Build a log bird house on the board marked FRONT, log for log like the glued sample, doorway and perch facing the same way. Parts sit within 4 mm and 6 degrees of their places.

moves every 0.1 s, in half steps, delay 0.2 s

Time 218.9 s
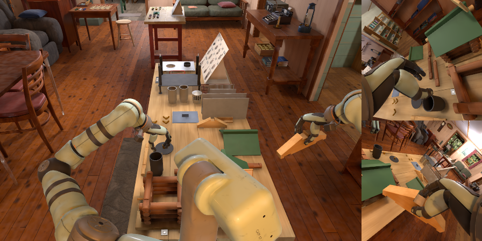C535 R597624401491600500462497592019t513522604i518554605m503554605e630619321 L479652422499600500413499451032t512483604i518438605m503438605e402641379

R521474461500488493500
R510484480
hold
R500496497498500499500
hold
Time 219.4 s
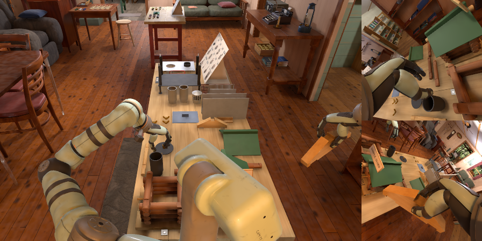C535 R604615388499600501451499587019t513523604i517554605m503554605e633615312 L479652422499600500413499451032t512483604i518438605m503438605e402641379

hold
hold
B500506500
Rt500515496 B500517501
B500529501
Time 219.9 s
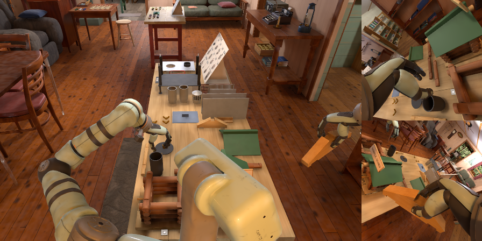C535 R604615388500600500451500587019t513523604i517554605m503554605e633614312 L479652422499600500413499451032t512483604i518438605m503438605e402641379

L484500501500500497500 B501541502
L487500501 B501550503
Rt501515496i500491498 B501557503
B501562503
B501564503
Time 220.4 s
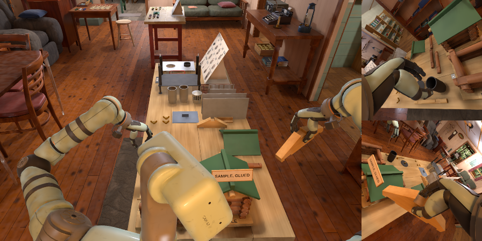C535 R583615395500600500450500587019t512522604i517554605m503554605e616614318 L458652428500600500413500450032t512483604i518438605m503438605e384641383

Rt501513497i500492498m500495499 B500563503
Rt501512497i500493498 B500561503
Rt501511498i500494498m500496499 B501556503
Rt501510497 B501548502
Rt501509498i499495498 B501538502
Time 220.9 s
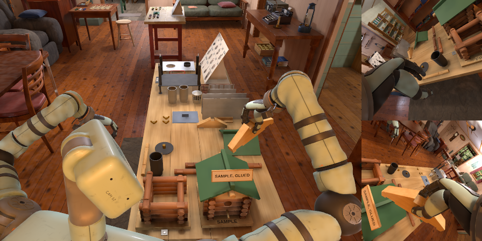C535 R549615404500600500449500586019t512522604i518554605m503555606e582614328 L423652437500600500414500449032t512483604i518438605m503438605e350641391

Rt501508498i499496499 B500527501
B500516501
Rt501510497i500494498 B500506499
B500504495
B500507490
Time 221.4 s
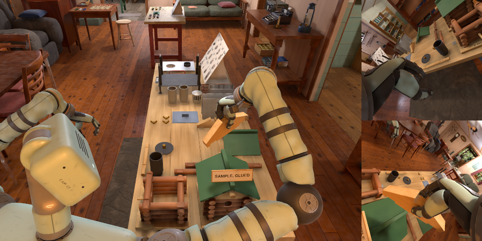C535 R533615409500600500449500586020t513522604i518555605m503554606e564615334 L407652441500600500414500449032t512483604i518438605m503438605e332641396

Rt501513497i499493498m501495498 B500512484
Rt501516496i499491497m501494497 B501517479
Rt501517495i499490497 B501522473
B501527467
B501531462
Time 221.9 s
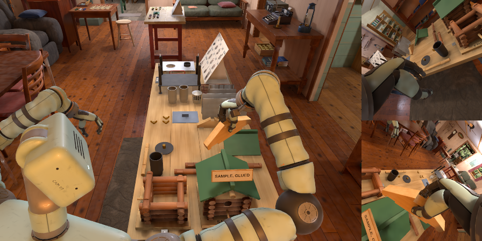C535 R534615405500600500454500589019t513522604i518554605m504554605e561614329 L410652443500600500411500454032t512483604i518438605m503438605e331641402

B502534457
B503538452
B503543448
B503546444
B503549439
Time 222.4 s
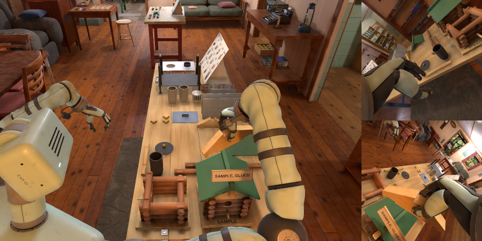C535 R532615393499600500469500595019t513523604i518554605m504554605e547614315 L416652451499600500405500469032t512483604i518438605m503438605e331641421

B503553435
B504556431
B505558428
B505560426
B505562423
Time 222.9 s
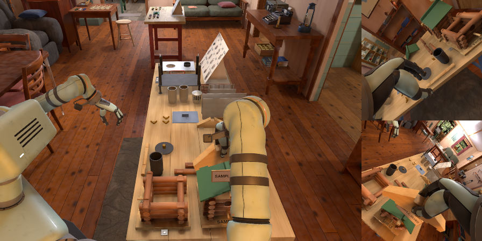C535 R525615376500600500493500600019t513523604i518554605m504554605e522614298 L427652461500600500400500493032t512483604i518438605m503438605e337641452

B506565420
B506566419
B506567417
B506568416
B506568416
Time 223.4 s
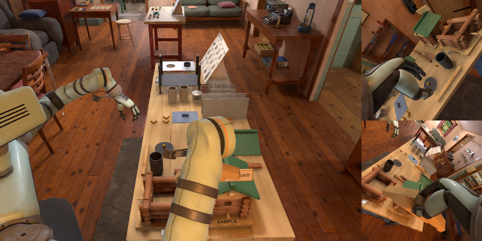C535 R512615359500600500523500597019t513523604i518554605m504554605e486615285 L443652469500600500403500523032t512483604i518438605m503438605e355641487

B506568415
B506569415
B506569416
B506568417
B506567417
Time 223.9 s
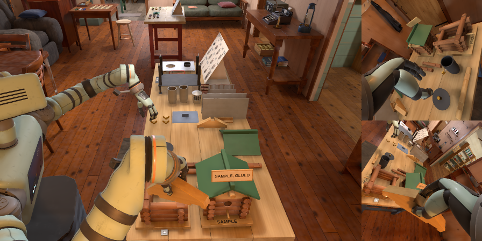C535 R493615345500600500553500585019t513523604i518554605m504554605e444615284 L463652472500600500415500553032t512483604i518438605m503438605e385641516

B506565419
B506563421
B506562424
B505560427
B504557430
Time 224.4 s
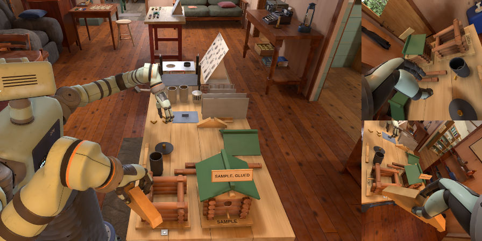C535 R471615339500600500576500565019t513523604i517554605m504554605e406615295 L482652468500600500435500576032t512483604i518438605m503438605e421641535

B504554433
B504551436
B504548440
B503545444
B502542449
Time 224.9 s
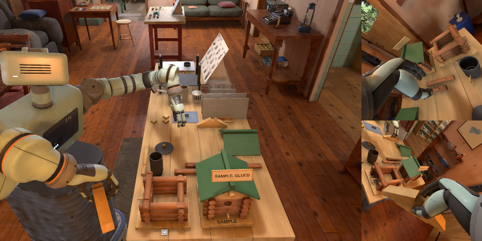C535 R452615339500600500590500543019t513523604i517554605m504554605e377615314 L496652461500600500457500590032t512483604i518438605m503438605e455641541

B502538454
B502533459
B501529464
B501525469
B501521474
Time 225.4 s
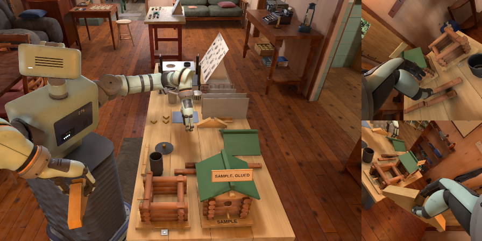C535 R440615342500600500597500526019t513523604i517554605m504554605e360614331 L504652455500600500474500597032t512483604i518438605m503438605e480641540

Rt501515496i500490497 B501516480
B500512486
B500507492
hold
hold
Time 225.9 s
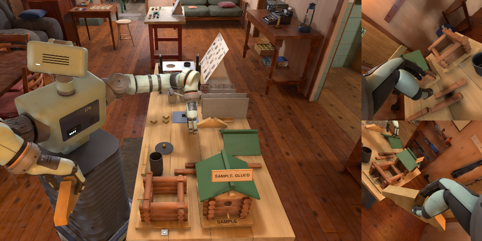C535 R434615344500600500598500518019t513522604i518554605m504554605e353614341 L508652451500600500482500598032t512483604i518438605m503438605e492641538

hold
Rt502515496i500492498m499494498 B502504496
B508514488
B513523481
Rt501514496m500495498 B514523480
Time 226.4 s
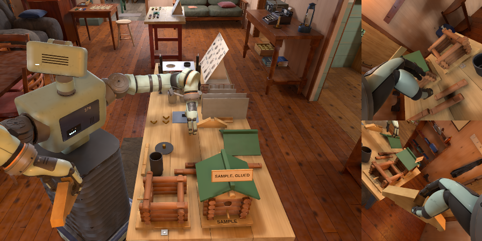C535 R433615343500600501599499517019t513522604i518554605m503554605e353614342 L508652449500600501483499599032t512483604i518438605m503438605e493641537

Rt501513497 B509514488
Rt501512497i499492498
Ri499493498
Rt501512497m501496499
Rt500511497
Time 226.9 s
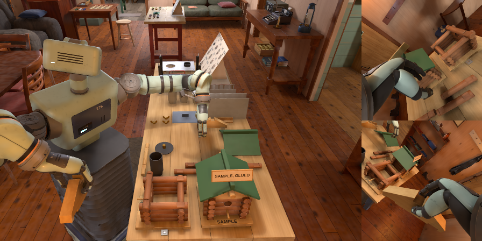C535 R437615345500600500599500512019t513522604i518554605m503554605e355614347 L517653448499600500487500599032t512483604i518438605m503438605e505641535

hold
hold
hold
hold
Rm500495498
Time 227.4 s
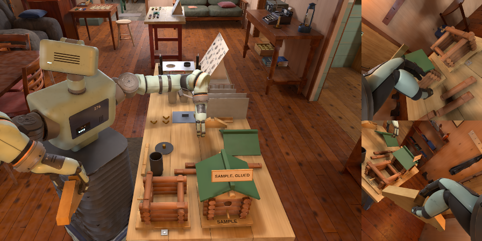C535 R437615344500600500599500512020t512522604i518554605m503555606e355614347 L516653447500600500487500599032t512483604i518438605m503438605e505641535

Lt501499500m500501500
L504514505498500499500t501497500
L507534510494502498500t501500500i500499500
L511562515486504495500t500498500i499501500
L515588520482506494500t500501500
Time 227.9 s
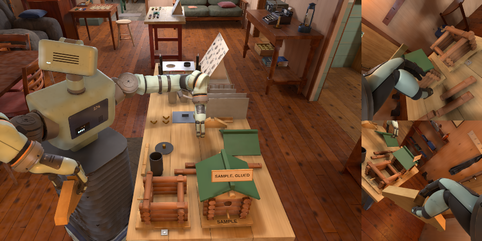C535 R436615344500600500599500512020t512522604i518554605m503554605e355614347 L516655448501600499488501599031t513482604i518438605m503439605e504642536

L517606524480506493500e456604537
L519614526479506492500e445612532
L520608524480506493500e441602524
L517596522483506493500
L510576514487504493500
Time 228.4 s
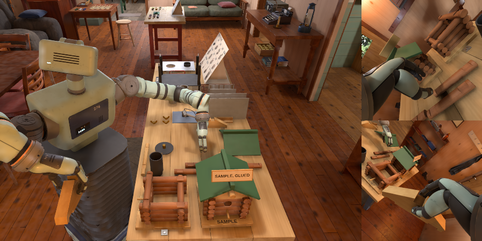C535 R436615344500600500599500512020t512522604i518554605m503554605e355615347 L521682453505598481494519598030t513482604i517439605m503439605e494665546

L505554511493502495500
L501528506497500498500
L499508502
hold
hold
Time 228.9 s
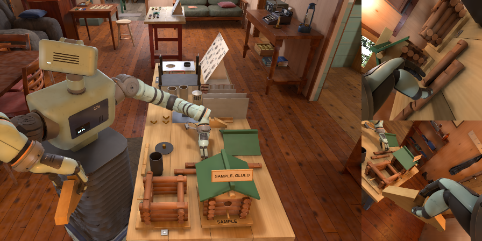C535 R436615344500600500599500512020t512522604i518554605m503554605e355614347 L524698455508596472497528596031t513482604i517439605m503439605e483680549

L500504500
L500512500
L500520497
L498522496
L498520496
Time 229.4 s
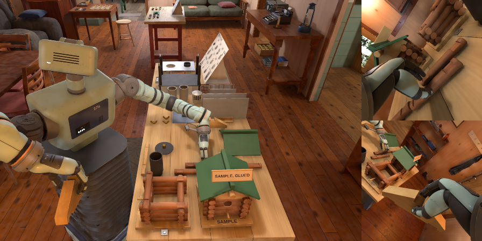C535 R436615344500600500599500512020t512522604i518554605m503554605e355614347 L524700455508596473497528596031t513482604i517439605m503439605e483681549

L498518499
L500512500
L499506502
hold
Rt502512497
